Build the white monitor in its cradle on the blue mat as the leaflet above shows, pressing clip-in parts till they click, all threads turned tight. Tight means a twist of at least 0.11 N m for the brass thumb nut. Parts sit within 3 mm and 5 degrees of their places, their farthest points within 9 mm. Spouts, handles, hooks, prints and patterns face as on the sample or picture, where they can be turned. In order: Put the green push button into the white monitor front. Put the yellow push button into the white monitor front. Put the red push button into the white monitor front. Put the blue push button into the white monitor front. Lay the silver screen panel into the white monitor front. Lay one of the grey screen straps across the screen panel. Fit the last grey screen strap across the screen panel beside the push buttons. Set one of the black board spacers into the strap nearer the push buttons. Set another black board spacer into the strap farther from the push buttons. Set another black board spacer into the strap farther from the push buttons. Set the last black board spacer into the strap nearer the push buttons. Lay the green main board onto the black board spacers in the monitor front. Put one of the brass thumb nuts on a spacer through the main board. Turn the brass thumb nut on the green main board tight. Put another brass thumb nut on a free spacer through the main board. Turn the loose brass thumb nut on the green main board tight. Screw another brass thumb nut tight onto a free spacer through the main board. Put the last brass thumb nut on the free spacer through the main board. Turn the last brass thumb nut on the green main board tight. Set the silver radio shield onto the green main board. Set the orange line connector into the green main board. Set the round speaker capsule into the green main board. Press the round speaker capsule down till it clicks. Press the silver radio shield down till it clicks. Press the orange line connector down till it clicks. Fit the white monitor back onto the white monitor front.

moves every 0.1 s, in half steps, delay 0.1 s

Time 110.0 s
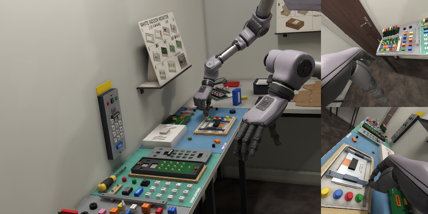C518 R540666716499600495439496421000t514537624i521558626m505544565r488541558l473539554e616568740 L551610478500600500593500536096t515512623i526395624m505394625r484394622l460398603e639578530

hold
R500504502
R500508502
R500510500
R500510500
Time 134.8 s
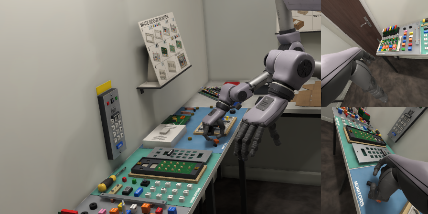C518 R540673643500600491405497470012t515527608i522564609m505544574r489540566l473537559e634592672 L551610478500600500593500536096t515512623i526395624m505394625r484394622l460398603e639578530

R498504500497514492500m500500501
R498502500499510494500
R500502500499508494500
R502504502500506496500
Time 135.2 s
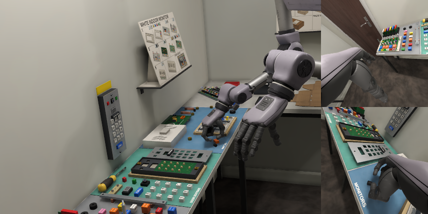C518 R540674643504599489402502478011t515528608i523565609m505544575r489540566l473537559e633592671 L551610478500600500593500536096t515512623i526395624m505394625r484394622l460398603e639578530

R500508502500504498500
R500508500
R500506500
hold
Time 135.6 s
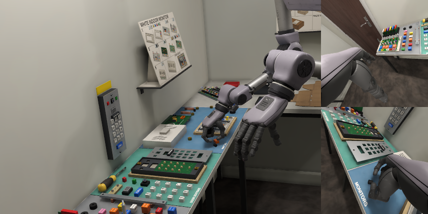C518 R540675644505599489402503480011t515528608i523565609m505544575r489540566l473537559e633592671 L551610478500600500593500536096t515512623i526395624m505394625r484394622l460398603e639578530

hold
hold
R500508500
R500516500
R500520498
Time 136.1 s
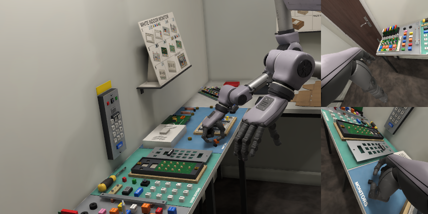C518 R541676644505599489402503480011t515528608i523565609m505544575r489540566l473537559e632592671 L551610478500600500593500536096t515512623i526395624m505394625r484394622l460398603e639578530

R500518498
R500516500
R500516500
R500510500
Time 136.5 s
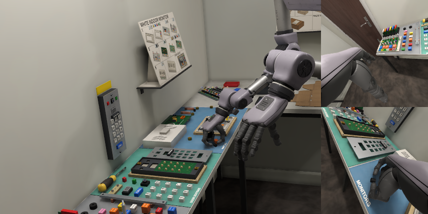C518 R540680644505599489402503480011t515528608i523565609m505544575r489540566l473537559e630592671 L551610478500600500593500536096t515512623i526395624m505394625r484394622l460398603e639578530

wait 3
R500502500
hold
hold
Rt500502500i500499500
Rt500505500i500496500
hold
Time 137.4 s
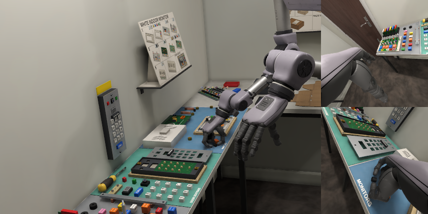C518 R540681643505599489402503480010t516529608i522564609m505544575r489540566l473537559e629592671 L551610478500600500593500536096t515512623i526395624m505394625r484394622l460398603e639578530

Ri500496500
Rt500502500i500496500
Rt500502500i500496500
Rt500503500i500496500
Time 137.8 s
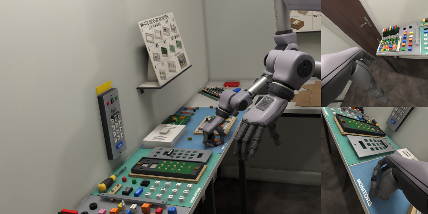C518 R540681644505599489402503480003t516533608i522559609m505544575r489540566l473537559e629592671 L551610478500600500593500536096t515512623i526395624m505394625r484394622l460398603e639578530

Rt500503500i500496500
Rt500500499i500499500m500500499
Rt501503498i500498498m500500497r500500498l500500498
R500498500r500500497
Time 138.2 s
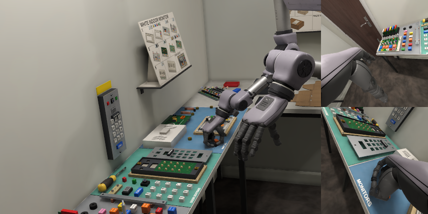C518 R540681644505599489402503480002t515533608i522557609m505544574r489540566l473537559e629593671 L551610478500600500593500536096t515512623i526395624m505394625r484394622l460398603e639578530

R500484502502500500500t501504499i500497499m500500497l500500497
R499472506506500501500m500500497r500500497
R494474517515500504500t500503499m500500497r500500497l500500498
R489484529521500508500t500503499i500496498m500500497l500500498
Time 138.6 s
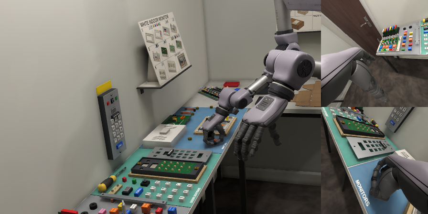C518 R540677645504600493402503480001t516534608i522557609m505544570r489540562l473537556e632592670 L551610478500600500593500536096t515512623i526395624m505394625r484394622l460398603e639578530

R486490538525498509500m500500497r500501497l500501498
R485492542529498511500
R482490538532498514500m500501498l500501499
R481488530532496516500
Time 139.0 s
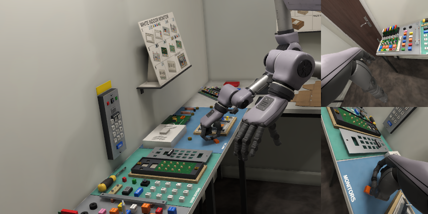C518 R537675654497599512402499480001t515534608i522556609m505544567r488541559l473538554e632592672 L551610478500600500593500536096t515512623i526395624m505394625r484394622l460398603e639578530

R483484524532494516500
R484482518532492516500
R485482510530490517500
R486484504528488519500
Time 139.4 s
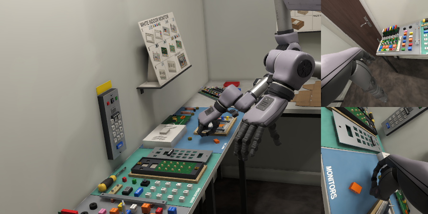C518 R533671659484592534404493474001t515534608i522556609m505545566r488541559l473539554e632592672 L551610478500600500593500536096t515512623i526395624m505394625r484394622l460398603e639578530

R487484495526484519500
R491486489524482519500
R494490481524480517500
R499492476522478517500
